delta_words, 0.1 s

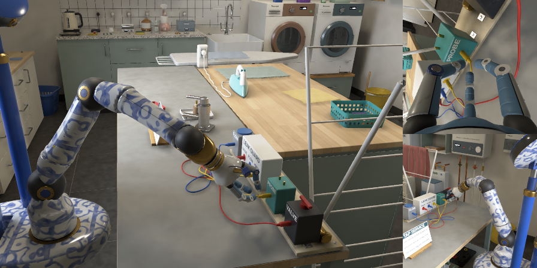R 152 554 854, 70 69 16, -68 72 -15, 20, tips 0 -18 147, 16 9 147, -16 9 147. Base. Camera 634, 1 41 91, 100 -2 0

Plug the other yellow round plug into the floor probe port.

R left 1 up 2 tipaway 0 open 2t500498500i502501500m498501500 B500500500
